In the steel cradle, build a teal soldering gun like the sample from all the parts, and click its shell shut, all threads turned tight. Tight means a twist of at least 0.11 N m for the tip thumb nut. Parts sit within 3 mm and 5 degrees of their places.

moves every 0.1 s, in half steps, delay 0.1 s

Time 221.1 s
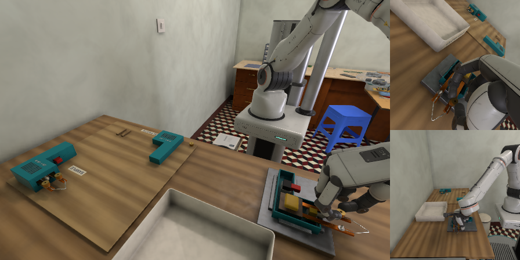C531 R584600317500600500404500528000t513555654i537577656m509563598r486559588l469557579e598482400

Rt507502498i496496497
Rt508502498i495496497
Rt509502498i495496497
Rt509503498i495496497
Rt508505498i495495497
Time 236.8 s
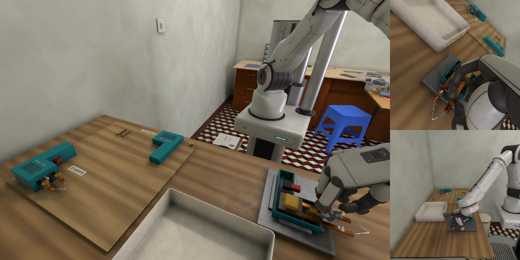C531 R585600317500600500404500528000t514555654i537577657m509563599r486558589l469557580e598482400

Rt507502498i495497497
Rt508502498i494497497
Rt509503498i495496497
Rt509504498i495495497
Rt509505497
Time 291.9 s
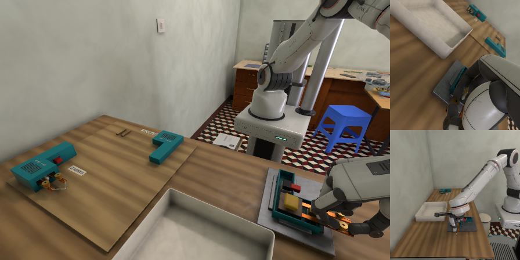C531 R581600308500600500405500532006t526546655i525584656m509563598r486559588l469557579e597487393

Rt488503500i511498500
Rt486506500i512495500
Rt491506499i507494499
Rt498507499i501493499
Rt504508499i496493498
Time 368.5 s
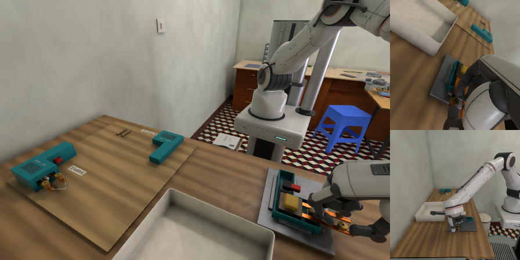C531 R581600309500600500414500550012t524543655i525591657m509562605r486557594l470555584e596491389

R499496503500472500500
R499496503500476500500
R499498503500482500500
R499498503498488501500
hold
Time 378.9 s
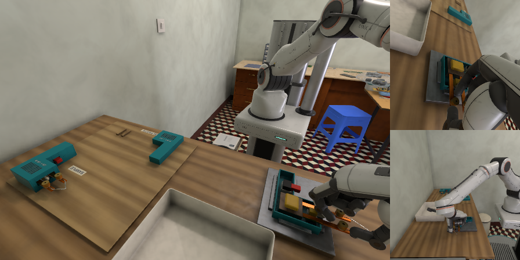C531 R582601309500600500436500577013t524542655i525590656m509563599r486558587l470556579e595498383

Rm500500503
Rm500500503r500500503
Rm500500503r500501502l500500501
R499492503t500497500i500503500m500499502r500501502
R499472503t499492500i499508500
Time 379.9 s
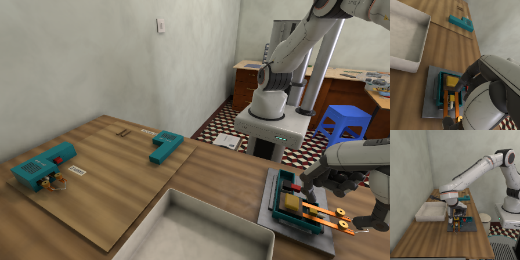C531 R572587312499599489434508575044t521522672i521613676m509562605r486557593l470555584e592487393

R404470547476492511500t500482502i500518501
R405476549479492512500t500484501i500516501
R404482551484494515500
R407484554489494517500
R408486556496494517500
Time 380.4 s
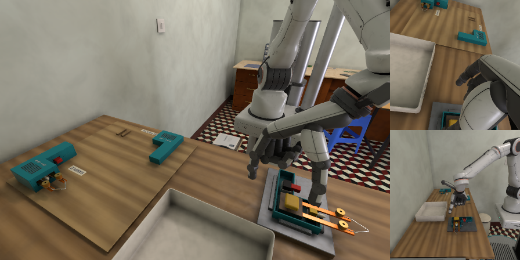C531 R546580323492594468428516567077t522499677i521634678m509562605r486557593l470555584e585471417

R407488559499496515500
R411492559503496514500
R414494560505494513500
R412496567508494514500
R415498569509496514500
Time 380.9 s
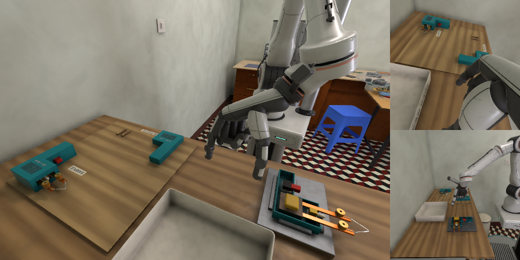C531 R521577339483593467422508562078t522499677i521634678m509562605r486557593l470555584e582467431

R418498572509496512500
R419500573509494512500
R424504576511494511500
R425506578514494508500
R427508579517496504500
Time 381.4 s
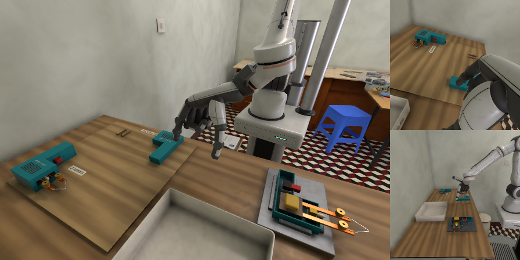C531 R499578359478594473417497556078t522499677i521634678m509562605r486557593l470555584e581465440

R430510580519496499500
R431514584521494494500
R432518586522492490500
R436524584522492485500
R442530578521494481500
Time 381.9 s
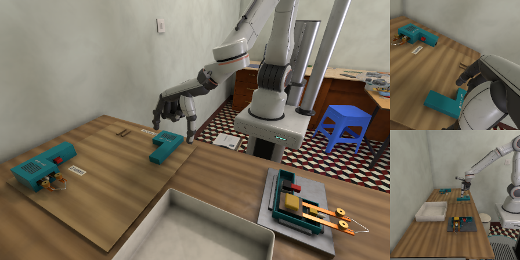C531 R480582381486598488413494549078t522499677i521634678m509562605r486557593l470555584e579465443

R452536565517496483500
R466540551513496484500
R480536531509498490500
R490528514505500496500
R498516505
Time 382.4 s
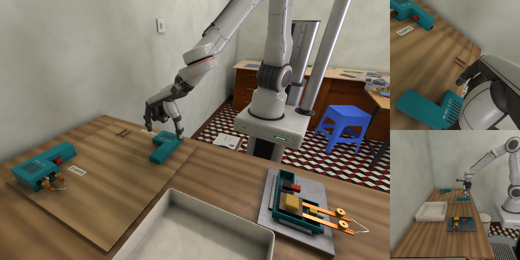C531 R472592395501600499410501545078t522499677i521634678m509562605r486557593l470555584e570467439

hold
hold
hold
hold
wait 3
R502502499
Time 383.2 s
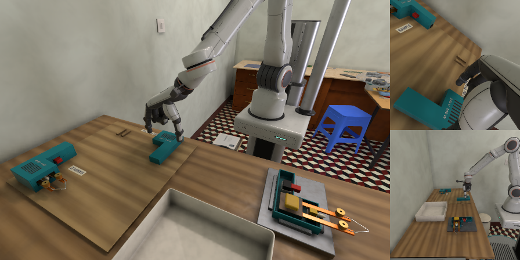C531 R471593396501600499411501545078t522499677i521634678m509562605r486557593l470555584e569467438

R502506499
R501508502
R501508502501502502500
R501510502
R500510500
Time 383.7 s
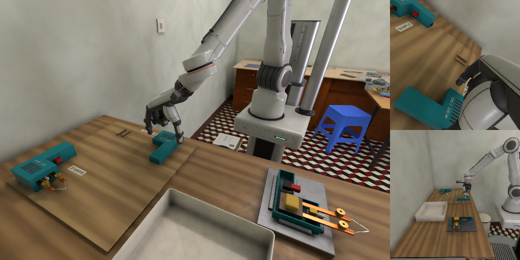C531 R471596396500600500411500545078t522499677i521634678m509562605r486557593l470555584e568468437

R501510502
R501510502
R501510502
R500508500
R500508500
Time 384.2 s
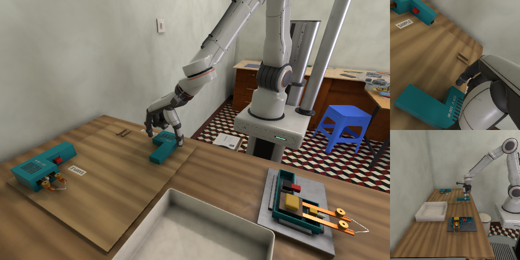C531 R471599396500600500411500546078t522499677i521634678m509562605r486557593l470555584e566468435

R502510499
R503510501
R501508502
R501506502
hold
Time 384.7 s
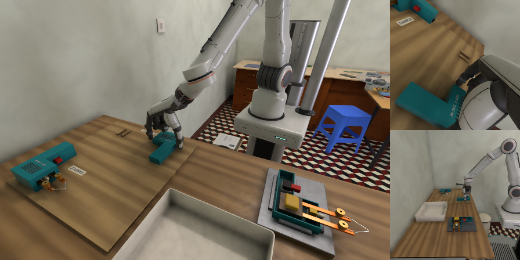C531 R471601396500600500411500545078t522499677i521634678m509562605r486557593l470555584e564469434

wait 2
Rt499503500i500497500
hold
Rt500503500i500497500
Rt500503500i500497500
Rt500503500i500497500
Rt500503500i500497500
Rt500503500i500497500
Rt500503500i500497500
Rt500503500i500497500
Rt500503500i500497500
Rt500504500i500496500
Rt501516500i501484500m500500496r500501497l501501497
Rt501528499i502472499m500499495r500500496l501501496
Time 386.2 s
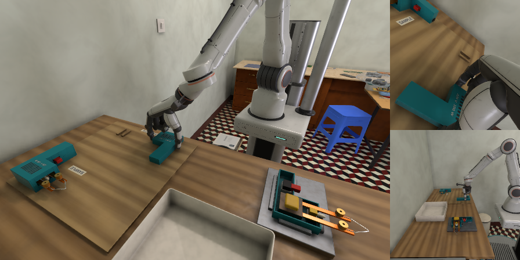C531 R471602396500600500411500546065t521507677i521625678m509561605r486557593l470555584e564469434

Rt501531498i502469498m500500495r500500496
Rt501533497i502468497m500500495r500500496l501501496
Rm500500495r500500496
Rm500500496r500501496l501501497
Rm500500496r500501496l500501497
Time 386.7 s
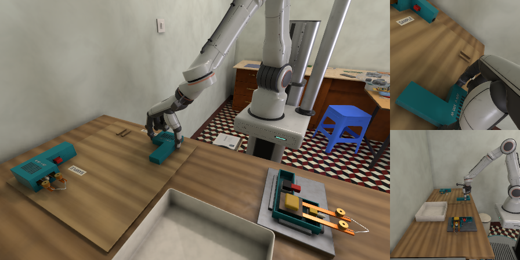C531 R471602396500600500411500546062t521509677i521624678m509561597r486557587l470557578e564469434

Rm500500496r499501496l500501497
R502486499500498500500m500500496r499501496l500501497
R503464497500496500500
R508450488500488500500m500502498r500502498l500501498
R517456472500476500500
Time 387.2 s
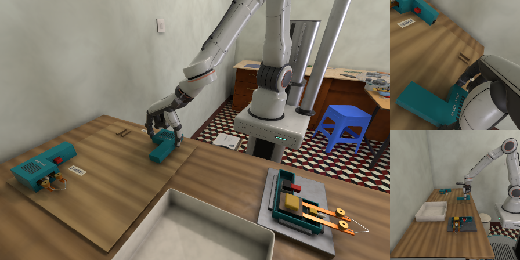C531 R472598395500600500410500544062t521509677i521624678m509561591r486558581l470559574e566468436

R523466459500466500500
R527474458500462500500m500501499r499502499l500500499
R527478458499462498500
R527482458499464498500
R529486459500462500500
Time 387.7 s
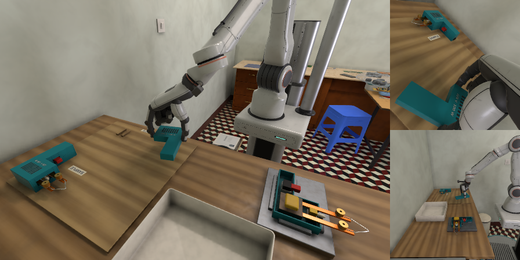C531 R478589385500600500401500516063t521509677i521624678m509564589r486561580l469560572e575466442

R530486461497462499500
R530486461497462499500
R530488461497464499500
R531490463499462498500
R531488463499462498500
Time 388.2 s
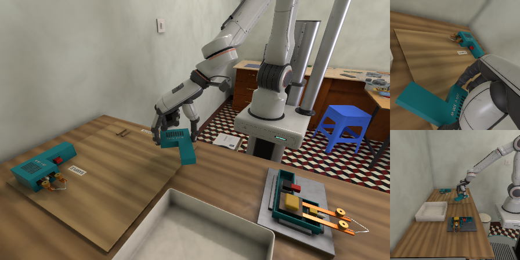C531 R486586374500600501402500480063t521509677i521624678m509564589r485561579l469559572e580465446

R533490462497462499500
R535490463497464499500
R536490465497464499500
R536492465497462499500
R536494465499462498500
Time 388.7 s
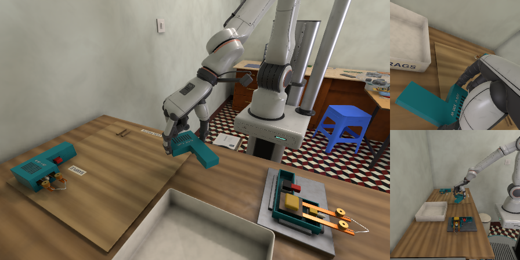C531 R495583363499600501415500447063t521509677i521624678m509564589r485561579l469559572e583464448

R537494467499464498500
R537494469497464499500
R537494469497464497500
R539492468499464496500
R541492467499462496500
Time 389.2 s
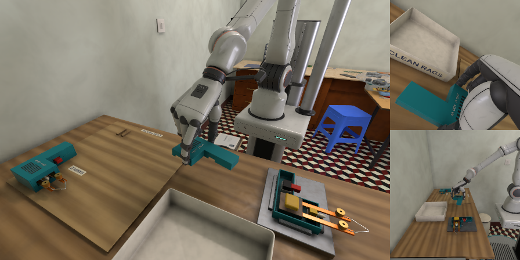C531 R505582355499600501439500421063t521509677i521624678m509564589r485561579l469559572e583464448

R542494469497462499500
R541496472497462499500
R541496474499464496500
R543494473499464496500
R544494475499462496500
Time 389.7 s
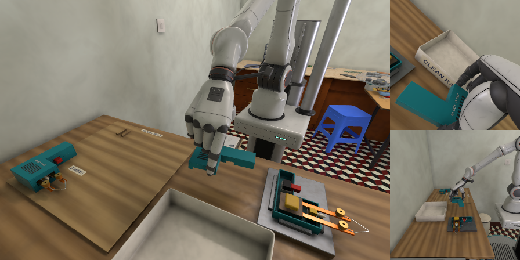C531 R516581346499600501471500404063t521509677i521624678m509564589r485561579l469559572e581465446

R545496477499462496500
R543498477499464498500
R543498477499464498500
R545498479499462496500
R546498480500462496500
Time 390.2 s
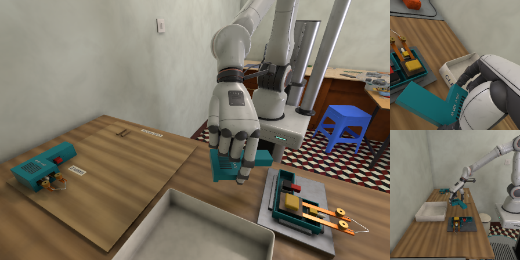C531 R528580339498600500506500400063t521509677i521624678m509564589r485561579l469559572e579465443

R546498480501462497500
R547500482499462498500
R547500482499464496500
R547500484500464496500
R546500485499464498500
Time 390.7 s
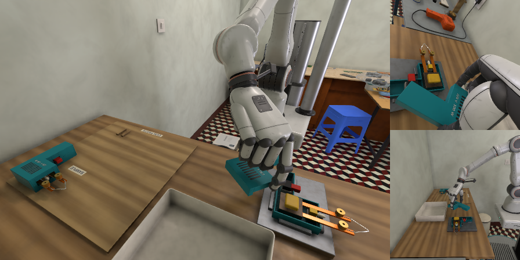C531 R542580333499600500544500410063t521509677i521624678m509564589r485561579l469559572e575467435

R548502486499462498500
R549504488501462497500
R547506489501464497500
R546506491499464498500
R548508491499464498500
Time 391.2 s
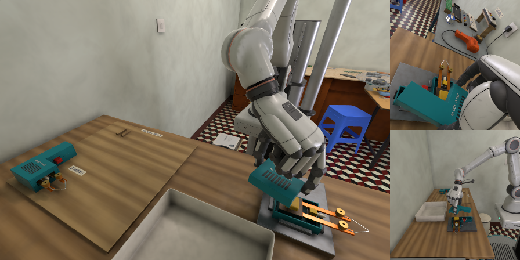C531 R555581329499600500573500432063t521509677i521624678m509564589r485561579l469559572e573469428

R544512492501466497500
R538514494502472499500
R529516498500480500500
R519518499499486498500
R509516501499492498500
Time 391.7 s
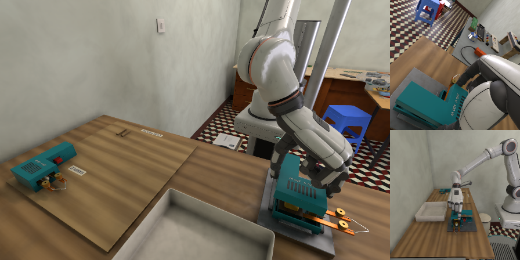C531 R565584327499600500588501452063t521509677i521624678m509564589r485561579l469559572e572471422

hold
hold
R499498503
hold
R499500503503500497500
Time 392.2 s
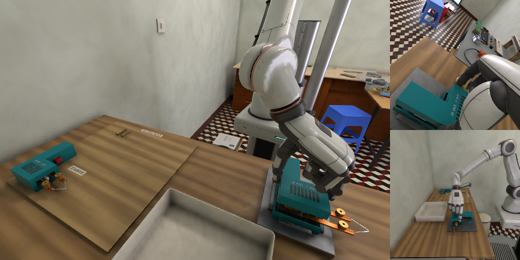C531 R566587327500600500590500456063t521509677i521624678m509564589r485561579l469559572e572472420

R498504501507500495500
R496508500509500495500
R496508500511500494500
R498508501509500495500
R500508500505500496500
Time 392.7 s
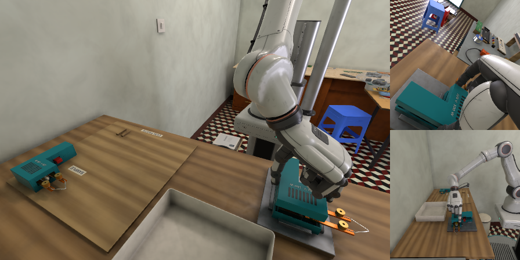C531 R566589327505600508590499456063t521509677i521624678m509564589r485561579l469559572e569475414

R500508500503500497500
R498508501504500499500
R499508503
R501506502
R501506502
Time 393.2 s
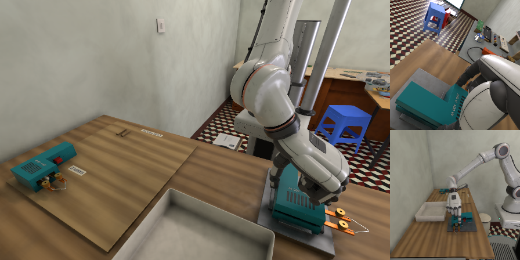C531 R566592327506599510590499456063t521509677i521624678m509564589r485561579l469559572e567476412

R501506502
R499506503
R499506503
R500504504
hold
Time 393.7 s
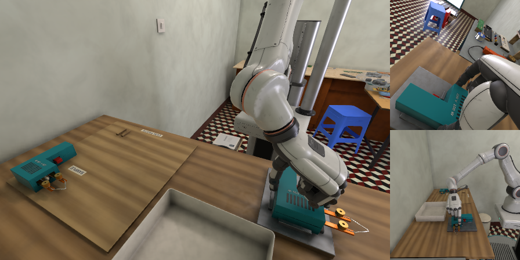C531 R566594327506599510590499456063t521509677i521624678m509564589r485561579l469559572e567477411

R501498502
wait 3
R499498503
hold
hold
R498498501
R497496499501500497500
R497496497
R497498497498500501500
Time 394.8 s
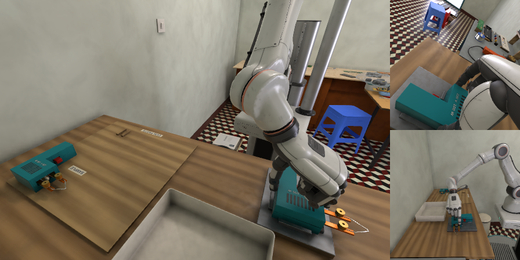C531 R566593327507599510590498456063t521509677i521624678m509564589r485561579l469559572e566477410

R498500501495500504500
R500502504491500505500
R500504504489500506500
R500504504489500506500
R501504504493500503500
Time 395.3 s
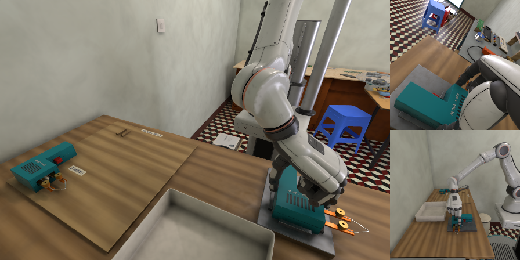C531 R566594327503600504590499456063t522509677i522624678m509564589r485561579l469559572e569475414

R503504503496502501500
R505504502
R505504502498502501500
R504504500
R504504500499502498500
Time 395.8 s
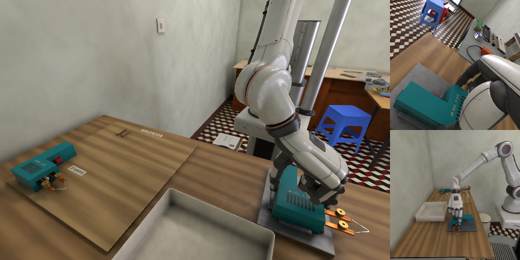C531 R566594327502600501589499455064t522508677i521623678m509564589r485561579l469559572e569474415

hold
hold
R499504503502498499500
R497506503
R497506503501498497500
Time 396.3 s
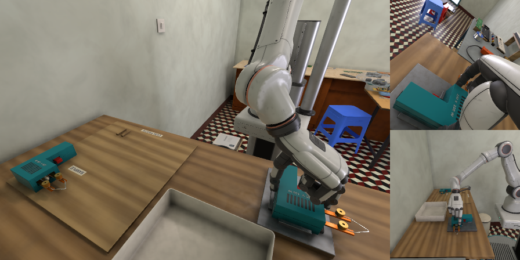C531 R566594327502600502589499455064t521508677i521622678m509564589r485561579l469559572e569474415

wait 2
R500508504t501540496i503463496
R500510504t503552492i505452492
R500514504t503553491i505450491
R501516504t504555490i505448490
R501518504t503555490
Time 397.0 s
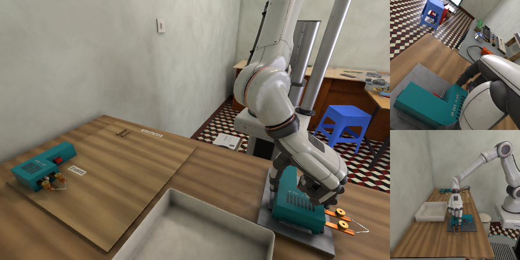C531 R566594327502600502589499455063t521509677i522623678m509564589r485561579l469559572e569474415

R501520504i504447489
R501522504
R501526504
R501528504
R501528502
hold
R500528504
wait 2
R499512503
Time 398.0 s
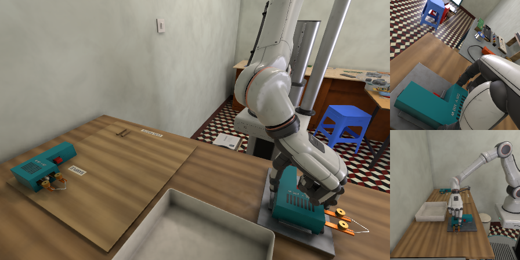C531 R566595327502600502590499456063t521509677i521623678m509564589r485561579l469559572e569475414

R499500503500500500500
R499496503
R499494503499500498500
R499492503
hold
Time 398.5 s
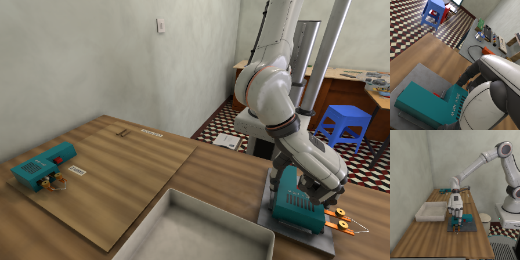C531 R566594327502600502590499456063t521509677i521623678m509564589r485561579l469559572e569474415

hold
hold
R501498502
R501500502
hold
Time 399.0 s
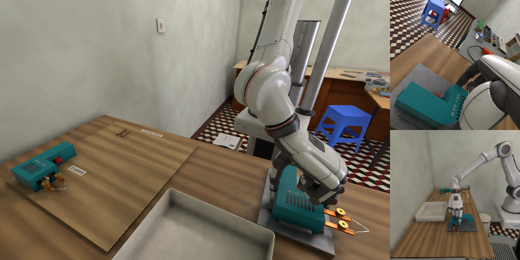C531 R566594327502600502590499456063t521509677i521623678m509564589r485561579l469559572e569474415

hold
Rt501528498i502472498
Rt501500500i500500501
Rt500499500i500501500
Rt500499500i500501500
Rt500499500i500501500
Rt500499500i500502500
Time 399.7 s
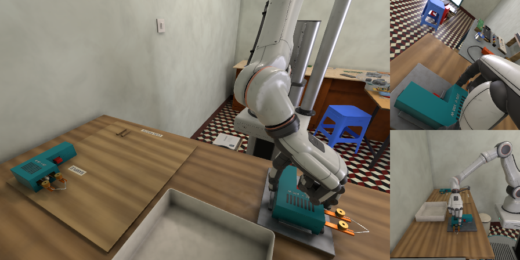C531 R566594327502600502590499456068t521506677i521626678m509564589r485561579l469559572e569474415

Rt500492499i500508500m500499506r500497504l501498504
Rt500490500i500512500m500499508r501496505
Rt500494500i500508500m500500508r500497509l501497508
Rt500500501i500501500m500500508r500499507l500499505
Rt500503500i501496500m500499507r500499505l500499503
Rm500499506r500500503l501500502
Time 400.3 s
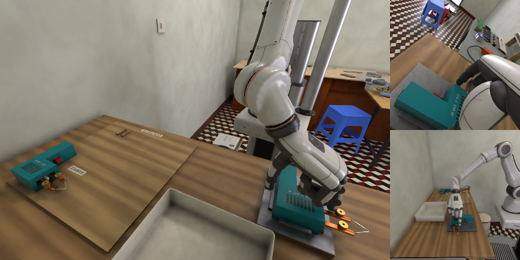C531 R566594327502600502590499456080t521498677i521636678m509563601r486557589l469556580e569474415

Rr500500503l501500502
Rr500500503l501500502
Rr500500502l500500503
hold
hold
R500498504
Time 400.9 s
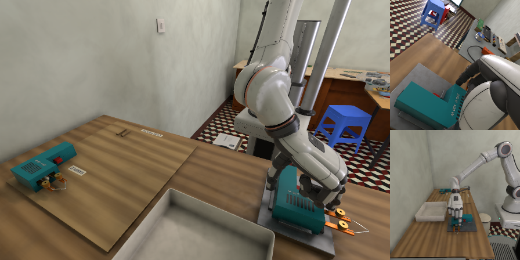C531 R566594327502600502590499456077t521500676i521633678m509562605r486557593l469556584e569474415

hold
hold
hold
R499484503
R499468503l501499500
R494456500
